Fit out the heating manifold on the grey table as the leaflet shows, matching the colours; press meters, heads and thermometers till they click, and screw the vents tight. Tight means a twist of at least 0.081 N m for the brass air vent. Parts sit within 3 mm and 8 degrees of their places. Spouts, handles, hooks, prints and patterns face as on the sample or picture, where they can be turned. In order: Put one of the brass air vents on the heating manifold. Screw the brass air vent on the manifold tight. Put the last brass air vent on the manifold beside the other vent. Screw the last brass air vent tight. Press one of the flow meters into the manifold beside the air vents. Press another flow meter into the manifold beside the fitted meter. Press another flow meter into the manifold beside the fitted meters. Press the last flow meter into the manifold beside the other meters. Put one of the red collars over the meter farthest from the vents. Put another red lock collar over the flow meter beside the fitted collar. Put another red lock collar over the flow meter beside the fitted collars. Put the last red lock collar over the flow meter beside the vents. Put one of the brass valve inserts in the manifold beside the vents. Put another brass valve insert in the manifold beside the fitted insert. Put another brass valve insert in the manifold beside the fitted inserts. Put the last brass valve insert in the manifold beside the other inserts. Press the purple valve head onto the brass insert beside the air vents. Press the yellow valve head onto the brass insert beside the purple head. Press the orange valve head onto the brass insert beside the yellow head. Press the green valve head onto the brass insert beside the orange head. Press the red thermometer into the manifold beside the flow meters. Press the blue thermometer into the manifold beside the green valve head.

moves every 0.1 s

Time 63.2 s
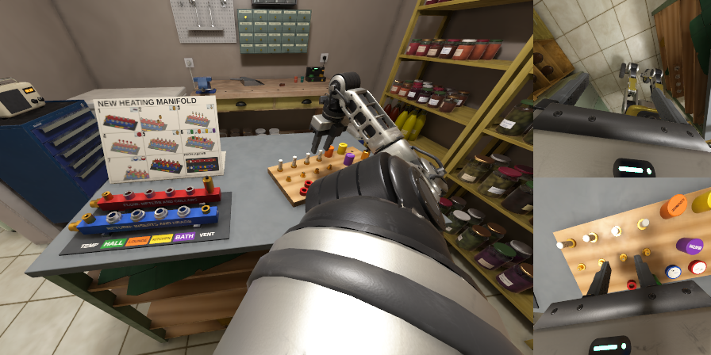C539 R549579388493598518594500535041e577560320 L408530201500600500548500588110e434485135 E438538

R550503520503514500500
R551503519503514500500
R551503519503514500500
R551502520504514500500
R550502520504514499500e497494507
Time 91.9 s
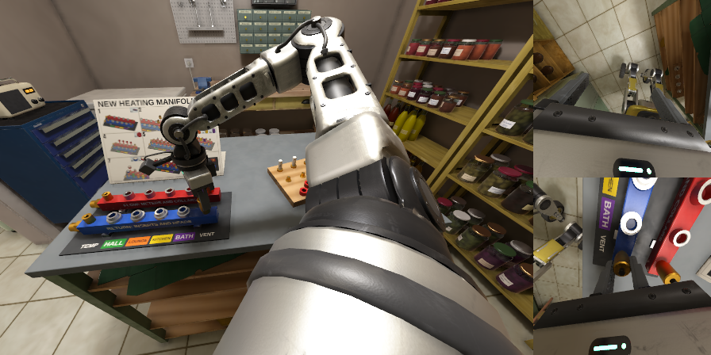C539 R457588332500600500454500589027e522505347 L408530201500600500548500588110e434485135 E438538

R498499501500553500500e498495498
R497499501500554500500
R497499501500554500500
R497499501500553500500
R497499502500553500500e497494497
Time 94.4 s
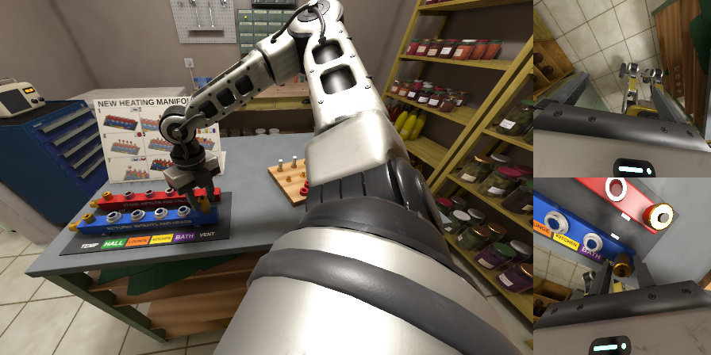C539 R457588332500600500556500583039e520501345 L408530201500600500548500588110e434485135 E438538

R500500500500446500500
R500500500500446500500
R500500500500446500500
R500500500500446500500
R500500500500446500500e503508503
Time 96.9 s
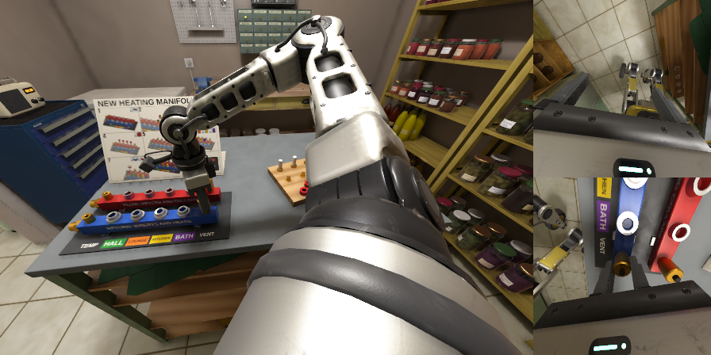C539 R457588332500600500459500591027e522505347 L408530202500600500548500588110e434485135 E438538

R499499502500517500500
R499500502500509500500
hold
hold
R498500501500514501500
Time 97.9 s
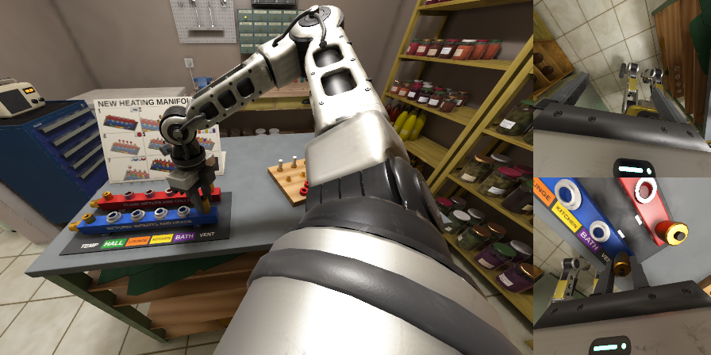C539 R457588332500600500541500591027e521502346 L408530202500600500548500588110e434485135 E438538

R499500501500549500504e498495498
R500500501500548500500
R500500500500539500500
R500500500500527500500
R500500500500517500500
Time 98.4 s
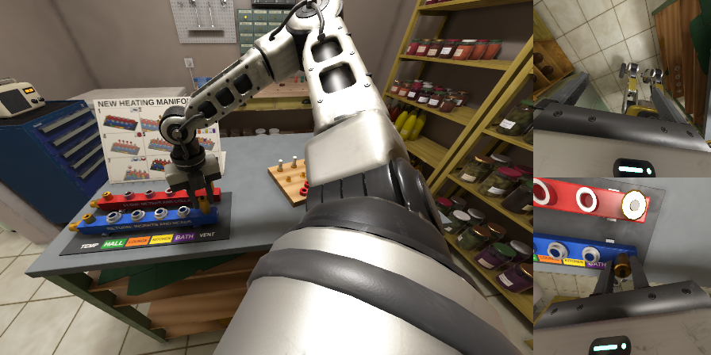C539 R457588332500600500589500545027e519499344 L408530202500600500548500588110e434485135 E438538

R500500500500509500500
hold
hold
R500500500500515500500
R500500500500529500500
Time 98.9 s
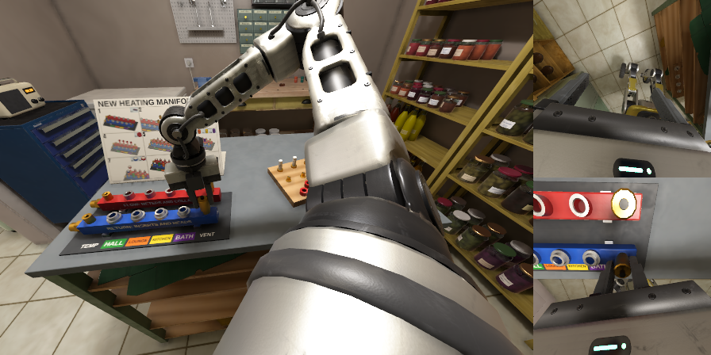C539 R457588332500600500596500529027e519498344 L408530201500600500548500588110e434485135 E438538

R500500500500540500500
R499500499500545500500e497494496
R499500499500539500500
R499500499500528501500
R498499499500516500500
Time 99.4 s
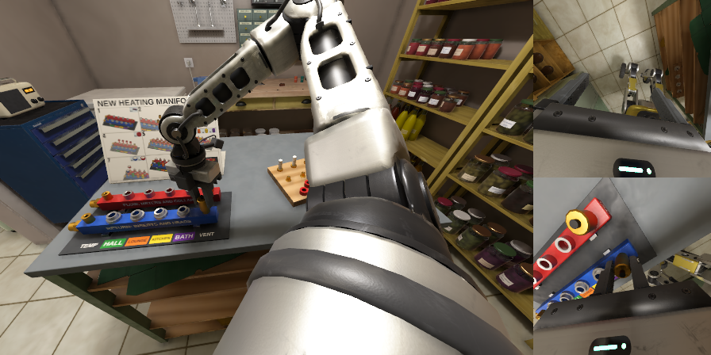C539 R457588332500600500593500465027e518495342 L408530201500600500548500588110e434485135 E438538

R498499500500508500500
hold
hold
R498500500500501501512
hold
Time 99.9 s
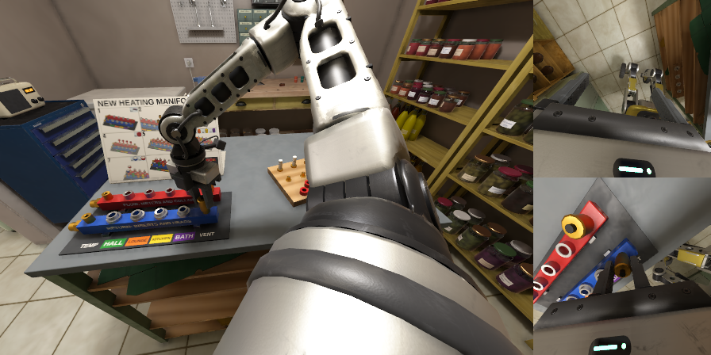C539 R457588332500600500591500459038e517495342 L408530201500600500548500588110e434485135 E438538

hold
hold
R501498500
R500492500
R500484500
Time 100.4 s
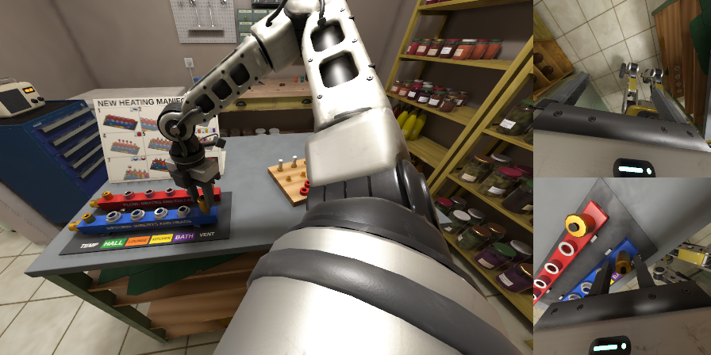C539 R457586332500600500591500458038e518494341 L408530201500600500548500588110e434485135 E438538

R501475501
R505471504500500500489
R515476512
R526486520500499499500
R535495527
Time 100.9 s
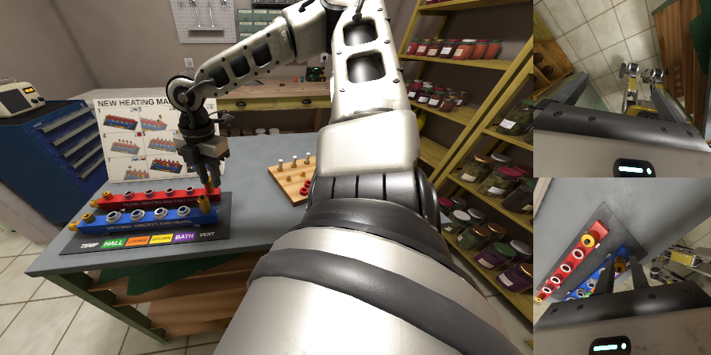C539 R465574339500600500591500459027e531493340 L408530201500600500548500588110e434485135 E438538

R540501531500498500500e549529506
R540504531500498500500e549534504
R539505529500498499500e540526498
R539505530500498499500e531506489
R541505532501498499500e527492483
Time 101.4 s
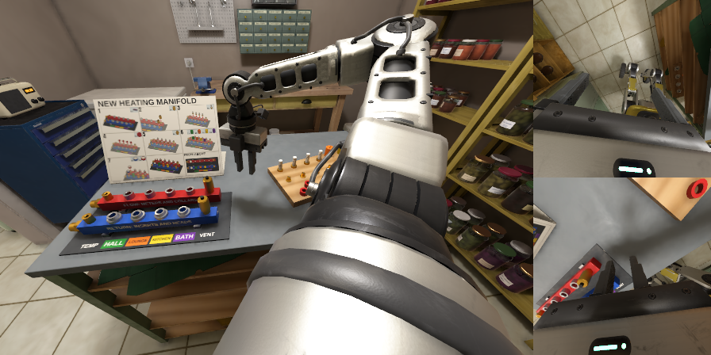C539 R485576353500600499592500462027e554506340 L408530201500600500548500588110e434485135 E438538

R543504533
R544504533501499500500
R543504533500498500500
R543504533500498499500
R542504533501498499500
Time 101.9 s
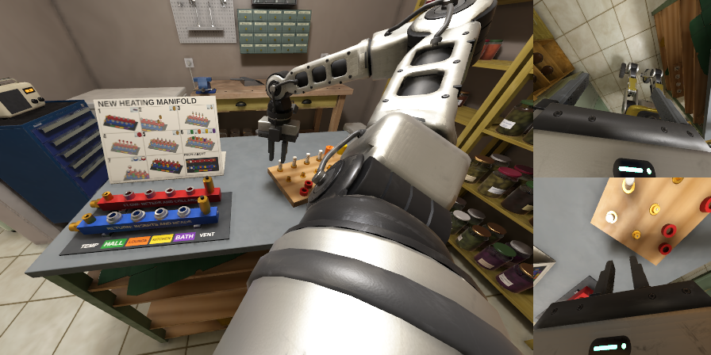C539 R510579373500600500594500465027e564501331 L408530201500600500548500588110e434485135 E438538

R542504533
R542504532500498500500
R542504532500498499500
R542504532500498499500
R542504532501498500500
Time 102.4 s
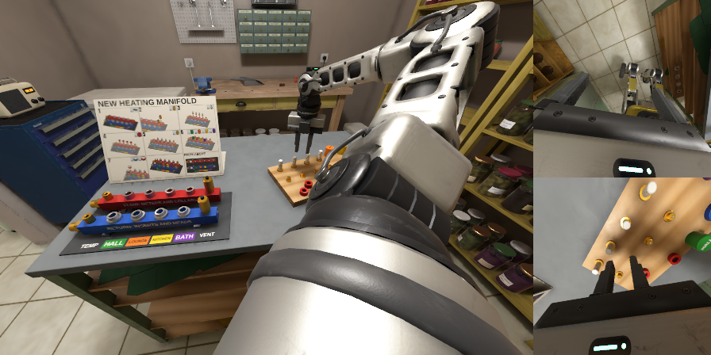C539 R534581390500600499595500468027e567503330 L408530201500600500548500588110e434485135 E438538

R540504531501498500500
R538505530
R534506526500499499500
R529507522500498499500
R520508516
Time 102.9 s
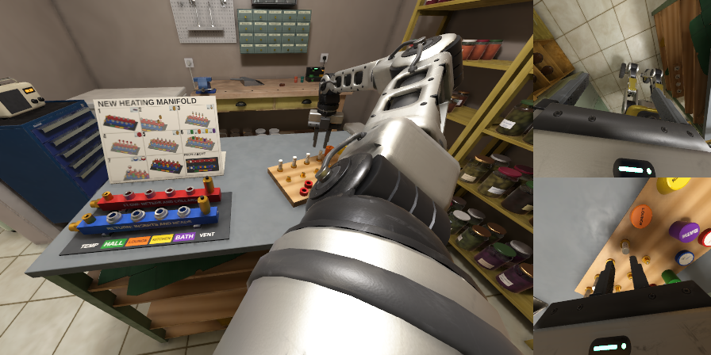C539 R551584403500600499596500471027e565511335 L408530201500600500548500588110e434485135 E438538

R511508509
R504505504
R501502501
hold
hold
hold
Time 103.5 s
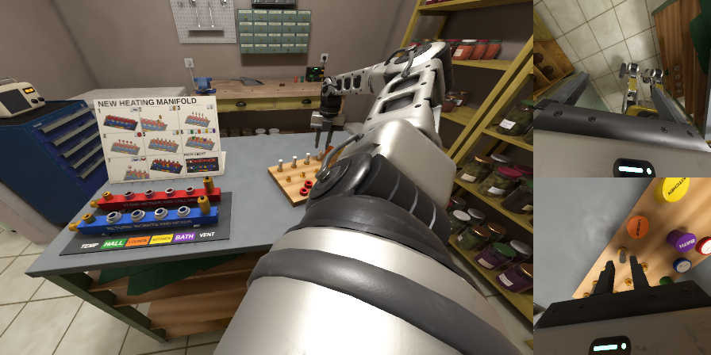C539 R554586405500600500596500471027e564514336 L408530202500600500548500588110e434485135 E438538

R500506500
R501513500
R501521500
R500524500
R500521499
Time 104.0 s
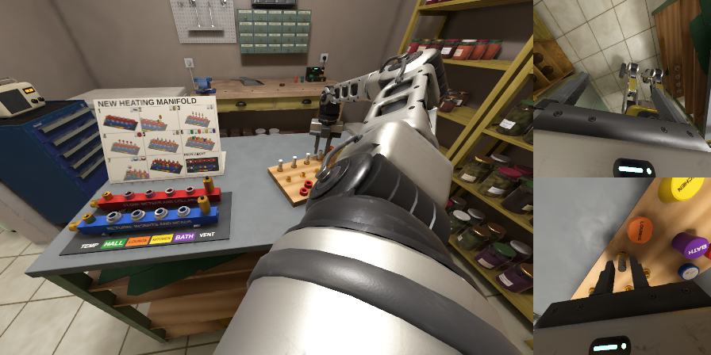C539 R554594405500600500596500471027e564517338 L408530201500600500548500588110e434485135 E438538

R500514500
R500506500
hold
hold
R500500500500500500481
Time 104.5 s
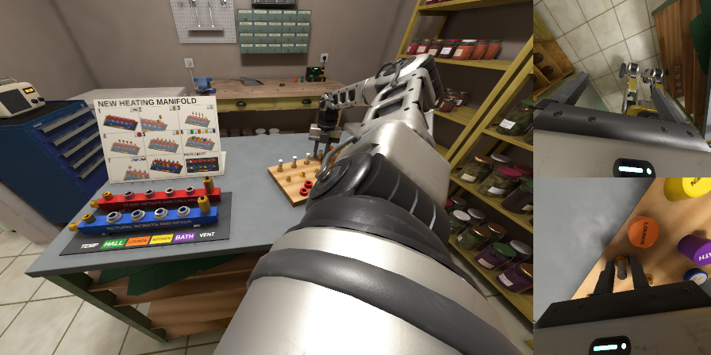C539 R554598405500600500596500471027e563518338 L408530202500600500548500588110e434485135 E438538

hold
hold
hold
R500499500
R500492500500500500495
R500482500
